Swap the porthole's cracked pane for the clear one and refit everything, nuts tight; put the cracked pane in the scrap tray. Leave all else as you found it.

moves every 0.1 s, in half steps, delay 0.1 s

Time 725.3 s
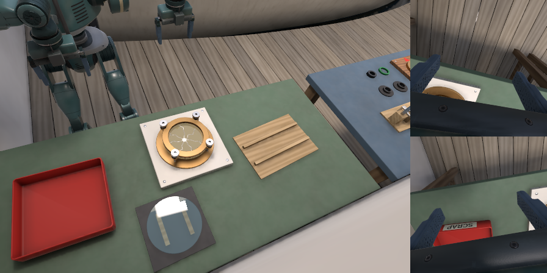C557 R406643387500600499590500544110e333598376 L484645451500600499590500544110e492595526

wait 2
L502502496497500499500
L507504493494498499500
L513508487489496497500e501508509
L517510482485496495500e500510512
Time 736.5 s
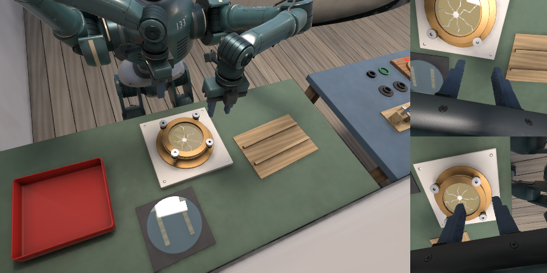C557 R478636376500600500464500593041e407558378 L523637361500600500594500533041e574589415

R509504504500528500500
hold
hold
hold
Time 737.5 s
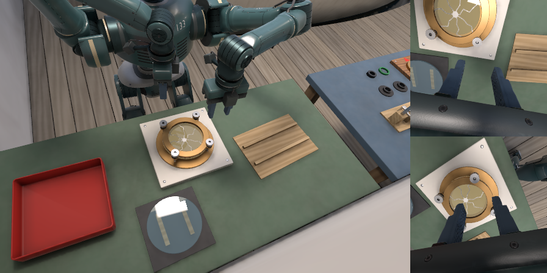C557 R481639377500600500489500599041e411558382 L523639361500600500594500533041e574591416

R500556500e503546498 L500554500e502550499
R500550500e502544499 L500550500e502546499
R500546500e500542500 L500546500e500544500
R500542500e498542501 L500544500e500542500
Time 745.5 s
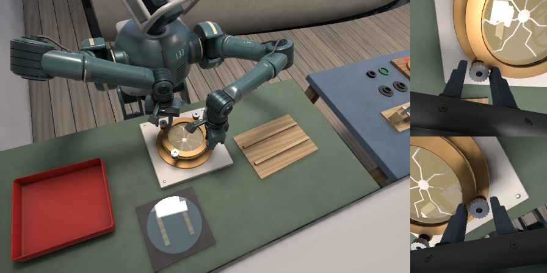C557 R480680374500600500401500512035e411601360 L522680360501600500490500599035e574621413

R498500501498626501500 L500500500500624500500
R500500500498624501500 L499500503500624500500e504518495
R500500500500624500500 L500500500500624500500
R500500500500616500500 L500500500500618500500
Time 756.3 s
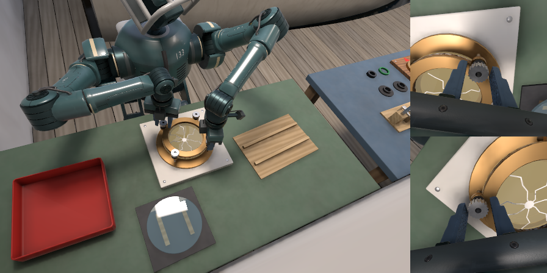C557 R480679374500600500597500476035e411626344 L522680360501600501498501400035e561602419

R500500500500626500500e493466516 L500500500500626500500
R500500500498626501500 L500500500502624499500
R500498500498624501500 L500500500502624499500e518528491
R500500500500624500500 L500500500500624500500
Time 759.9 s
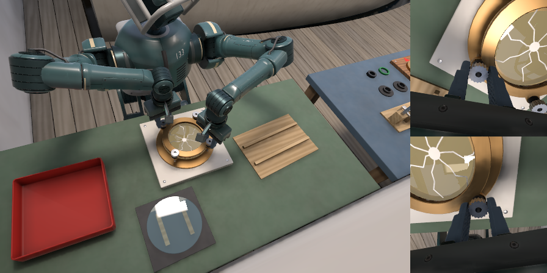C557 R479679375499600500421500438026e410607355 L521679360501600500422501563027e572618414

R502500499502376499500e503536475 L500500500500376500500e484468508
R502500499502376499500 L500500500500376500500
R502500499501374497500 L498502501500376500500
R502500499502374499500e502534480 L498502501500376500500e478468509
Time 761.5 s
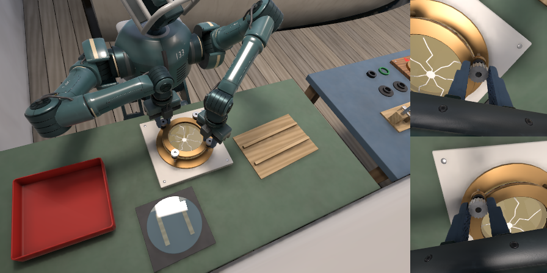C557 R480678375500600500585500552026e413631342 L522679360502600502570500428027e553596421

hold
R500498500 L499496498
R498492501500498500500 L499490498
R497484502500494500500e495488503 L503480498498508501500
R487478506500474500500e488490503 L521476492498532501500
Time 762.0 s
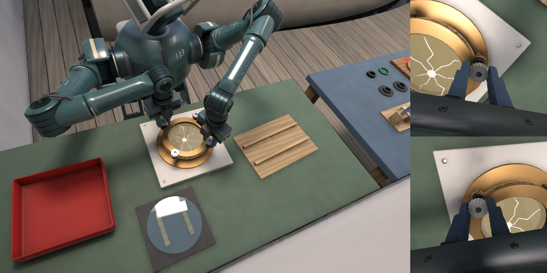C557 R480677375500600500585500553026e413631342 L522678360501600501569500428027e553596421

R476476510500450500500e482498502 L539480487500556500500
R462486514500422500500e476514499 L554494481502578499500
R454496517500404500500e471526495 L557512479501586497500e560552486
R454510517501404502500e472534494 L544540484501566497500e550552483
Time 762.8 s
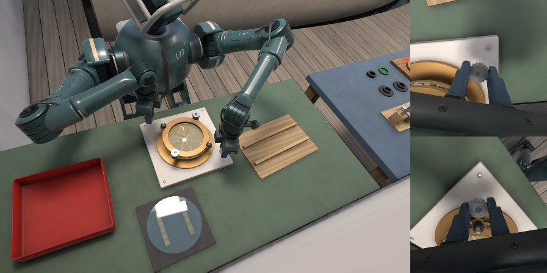C557 R467680380500600500510500599026e405638341 L534686355501600501508501400027e567609418

R500562500e497534495 L501546502e515530486
R503550501 L498530501
R500540500 L500518500
R500528500 L500508500
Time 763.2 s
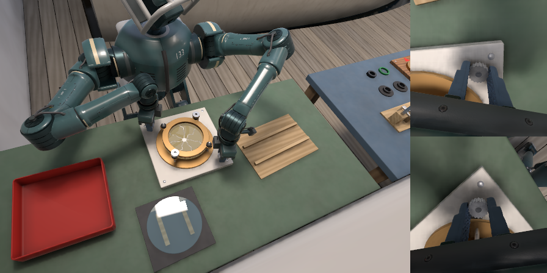C557 R467692380500600500509500600026e404645340 L534695355501600501509501400027e570614415

R500516500
R500506500
hold
hold
L500500500
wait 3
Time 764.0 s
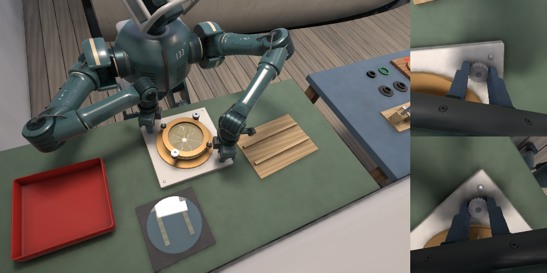C557 R467695380500600500509500600026e404648340 L534695355501600501509501400027e570614415

R500502500500500500510 L500500500500500500510
R500502500500500500509 L500502500500500500508
R500500500 L500504500
hold
hold
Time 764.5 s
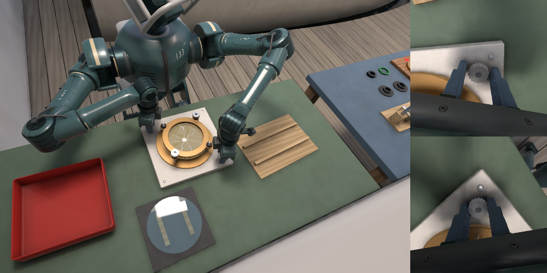C557 R467695380500600500509500600026e404648340 L534695355501600501509501400035e570614415

hold
R500494500 L500496500
R500476500 L500480500
R502450499500502500500 L500456500
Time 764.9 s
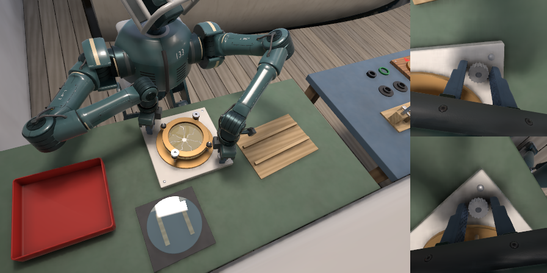C557 R467695380500600500509500600035e404648340 L534695355501600501509501400035e570614415

R505424497500506500500 L497430502
R515416493500522500500 L485420507
R535430488500552500500e526444507 L464426513
R549456481500578500500e535452507 L446450519
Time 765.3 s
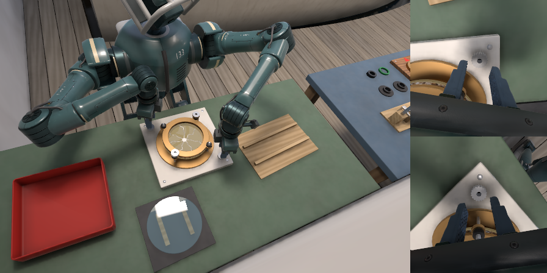C557 R468681379500600500516500599035e405640341 L533683356501600501509501400035e569610418

R555486478500586500500e536466506 L441484523
R545510481500574500500 L451512519
R526530489500544500500 L473530510
R511536495500518500500 L490534504
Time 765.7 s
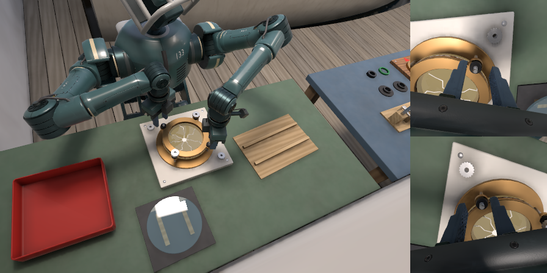C557 R478676375500600500565500576035e412633342 L523678360502600501509501400035e565606418

R503530498 L500528500
R503518501 L500516500
R500508500
hold
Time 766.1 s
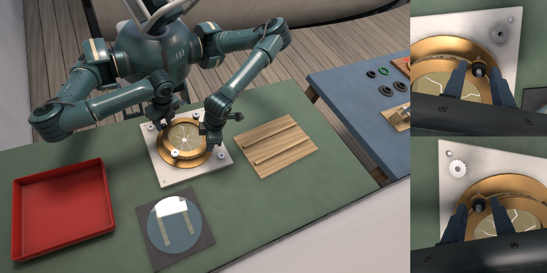C557 R480682374500600500571500571035e413635341 L522683360502600501509501400035e565607417

hold
hold
R500500500500500500477 L498500501500500500478
R500502500
hold
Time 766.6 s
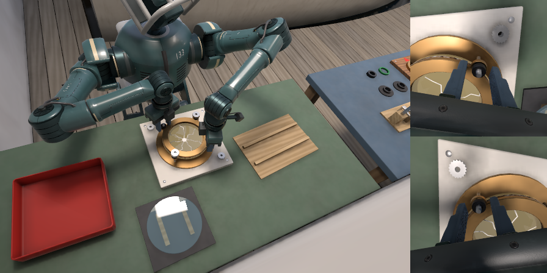C557 R480682375500600500571500571031e413636341 L522683360502600501509501400034e565607417

R500500500 L500498500
R500492500 L500490500
R500480500 L500480500
R501466502500500500492 L500466500500500500492
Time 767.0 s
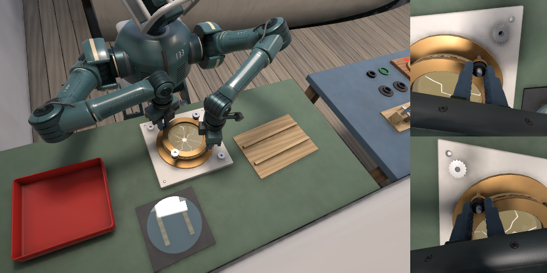C557 R480682374500600500571500571018e413635341 L521682360502600501509501400018e564607417

R497458499 L501458502
R490462495 L511462507
R474476485 L524474516
R451496474e439506505 L545496531
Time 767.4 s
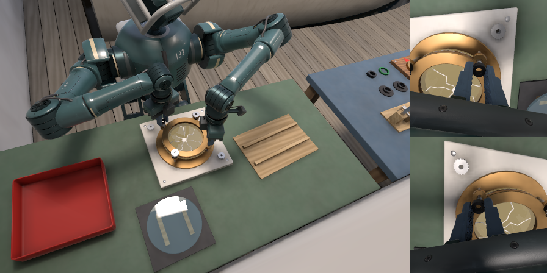C557 R479675374500600500571500571018e412632342 L522675361502600501509501400018e565605419

R434516466e417520507 L560516540
R442542470 L550542535
R462560481 L533562522
R483568492 L515570509
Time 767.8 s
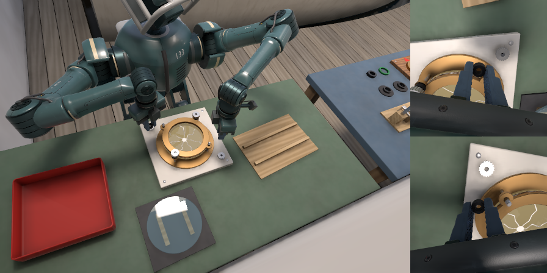C557 R468677369501600500571499571018e398636343 L532677368501600501509501400018e573606427

R496568498 L507568503e505516485
R500558500 L500558500
R500544500 L500544500
R500528500 L500528500
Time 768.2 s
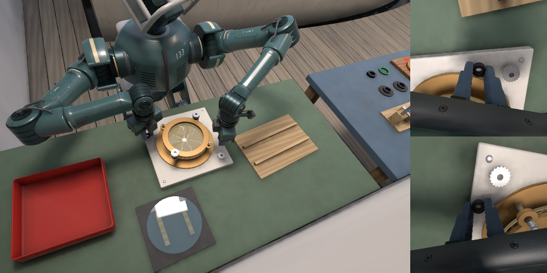C557 R466691367500600500571500571018e396644342 L534691369501600501509501400018e575610425

R500516500 L500516500
R500506500
R500502500 L500502500
hold
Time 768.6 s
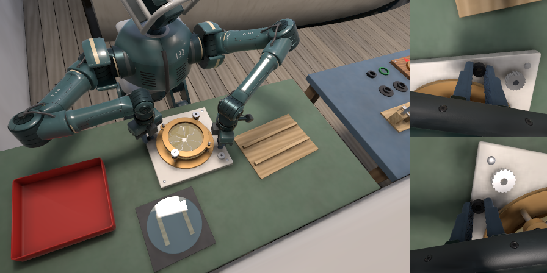C557 R465695367500600500571500571018e395646342 L534695369502600501509501400018e575611423

hold
R500500500500500500523 L500500500500500500523
hold
L500498500
hold
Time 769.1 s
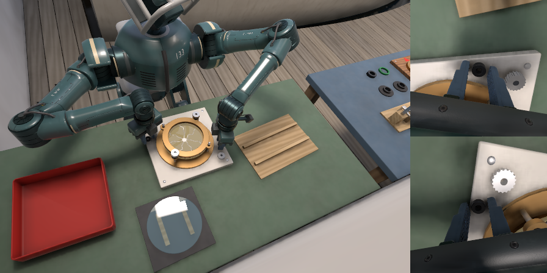C557 R465695367500600500571500571032e395646342 L534695369502600501509501400033e575611423

hold
hold
R500490500500510500500 L500490500500508500500
R500472500500524500500 L500472500500520500500
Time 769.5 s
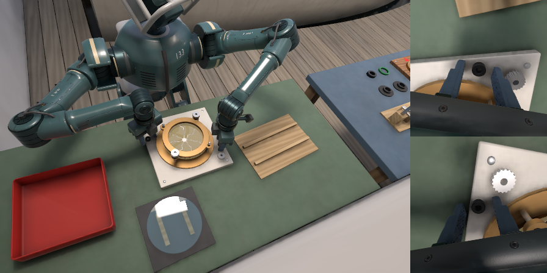C557 R465695367500600500571500570041e395646342 L534695369502600501508501400041e575611423

R502446499500548500500e499462506 L501448502500542500500
R501422497500576500500e499446510 L499422503500566500500
R503422493500596500500e500444512 L496422509500584500500
R507442484500606500500e502456511 L491442520500598500500
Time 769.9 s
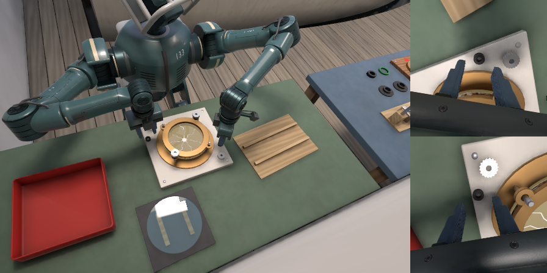C557 R466682367500600500593500536041e395639343 L534682369502600501473501404041e576610427

R511466476501610502500e505466508 L487468529502606499500
R513482471501612502500e504474507 L487482532502610499500
R514490470498614501500e506476506 L486488535500614500500
R515494467498614501500e506478506 L484490536501616502500
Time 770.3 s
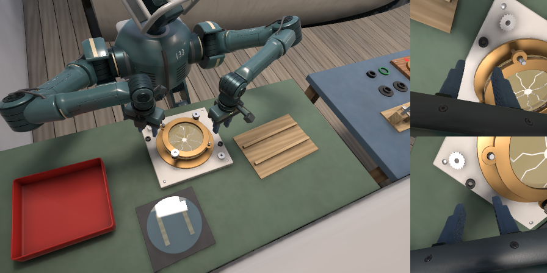C557 R468676362500600500591500459041e396631345 L531676375502600501414502449041e579611430

R515492467500614500500e506480506 L484490536501614502500
R513492468500614500500e504480507 L484490536502614499500
R513492468498614501500e509478506 L484490536500614500500
R514492470498614501500e509478506 L484490536500614500500
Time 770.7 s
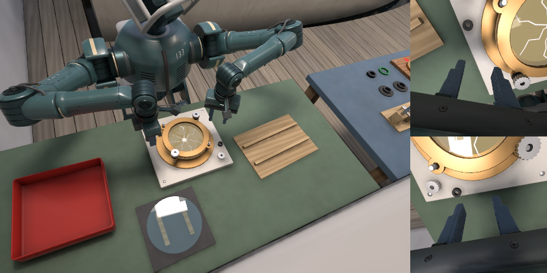C557 R471674355500600500533500405041e397627346 L528674382502600500404502528041e583616432

R516492469498614501500e509478506 L485490537500614500500
R514492470500614500500e509478506 L484490536500612500500
R513492468500614500500e511478507 L483490534501612502500
R513492468498614501500 L482490532501614502500
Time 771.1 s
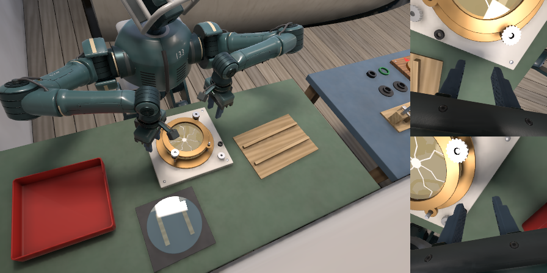C557 R474672349500600501453500412041e399622348 L525671390502600500454501589041e585619433

R514492470498614501500 L478496525501614502500
R516490469498614501500 L469502510500616500500e492514468
R518494472500614500500 L459508495500616500500e480512453
R520496478500616500500 L453512485500614500500e473514441
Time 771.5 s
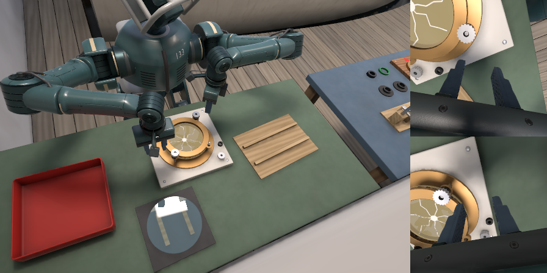C557 R477671342499600500404500473041e402618349 L520671394501600500534500594041e586623430

R525502491498614501500 L453514482500608500500e472520440
R533506503498616501500 L456518483500600500500e472522444
R539510513500614500500 L468524487501576502500e479524459
R541510517500616500500 L480530491501546502500
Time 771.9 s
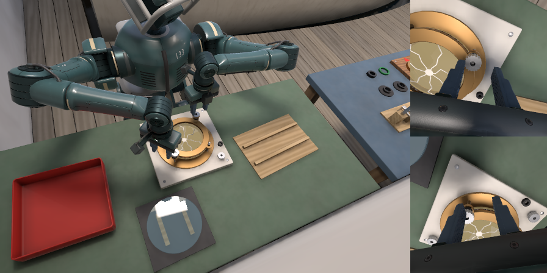C557 R482671341500600500415500552041e408613351 L511674390501600501589498546041e580626418

R539512518498610501500 L491530496498520501500
R537514517500602500500 L497526499
R529520513500580500500e536480516 L500516500500502500500
R518528506500550500500
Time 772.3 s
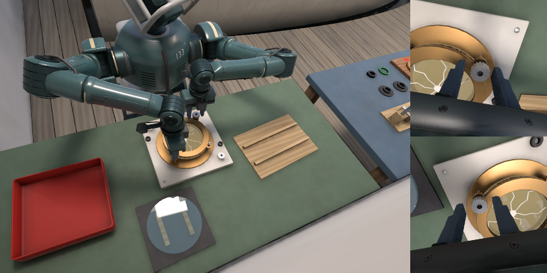C557 R490674345500600500473500596041e416608354 L509680389501600501594499533041e579630414

R508530505500524500500
R501524502 L500500500
R500516500
hold
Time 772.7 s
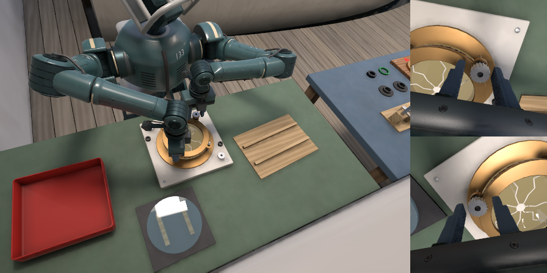C557 R492679345500600500489500599041e420607355 L509680389501600501594499533041e579631414

hold
hold
R500500500500500500460 L502500499500500500460
R499502498 L504500500
hold
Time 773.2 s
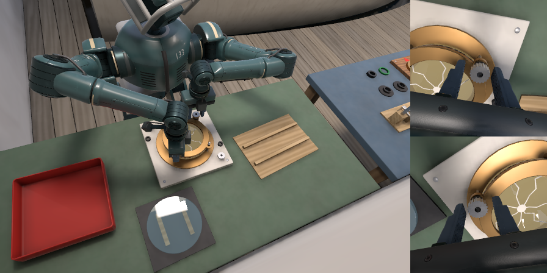C557 R492680345500600500489500599038e420607354 L509680389501600501594499533037e579631414

R499500498500496500500 L500500500500496500500
R500500500500474500500 L500500500500474500500
R500500500500446500500 L500500500500444500500
R500500500502412499500 L500500500500410500500e497474511
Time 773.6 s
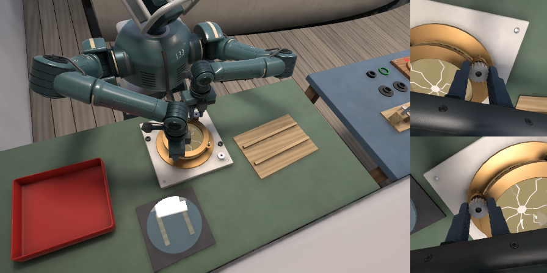C557 R492680345500600500483500599026e420608354 L510680389501600501592499539027e580631414

R500500500502386499500 L500500500500386500500
R499500498502376499500 L500500500501378497500
R499500498502374499500 L500500500502376499500e491466512
R499500498502376499500 L500500500502376499500
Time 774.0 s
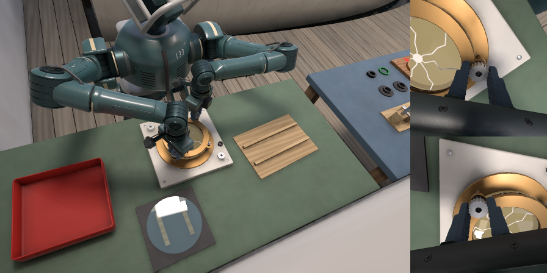C557 R492680345500600500421500562026e418613350 L510680389501600500543499590027e579626417

R501500497502374499500 L500500500502374499500
R501498497502374499500e497524488 L500500500502374499500e488464515
R501498497501376497500 L500500500502374499500
R501498497501376497500 L500500500502374499500
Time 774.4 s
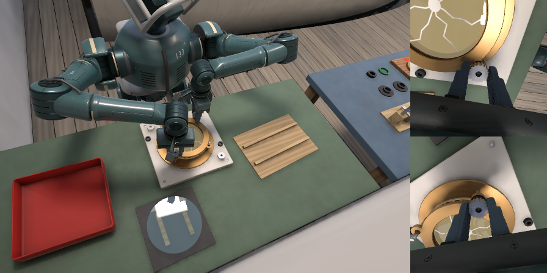C557 R492680345499600501403499478026e418620347 L510680389501600500457500590027e577618420

R501498497501374497500 L500500500502376499500e484462517
R503498498501374497500 L499500498500374500500
R503498498501374497500e497520492 L499498498500374500500
R503498498501376497500 L499498498500376500500
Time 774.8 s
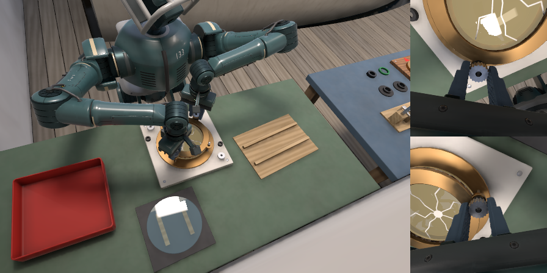C557 R491680345499600500456499410026e418625344 L510680389502600500403502522027e574610423

R503498498502374496500 L499498498500376500500e473456521
R502498499502374496500 L499498498500374500500
R503498501503374498500 L499498498500374500500
R503498501502374499500e501516494 L499498498500374500500
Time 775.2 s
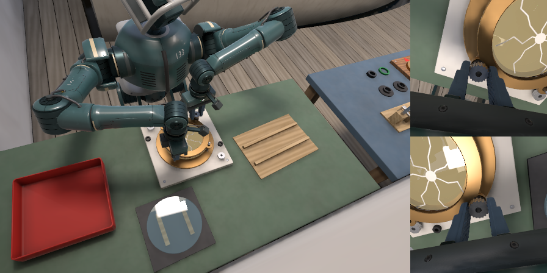C557 R492680345500600499542500409026e417629343 L510680389502600501421502439027e569602427

R503498501502374499500 L499498498500374500500
R503498501502374499500 L498498497500374500500e455454526
R503498501502374499500 L498498497500376500500
R501498502502376499500 L498498497498378501500
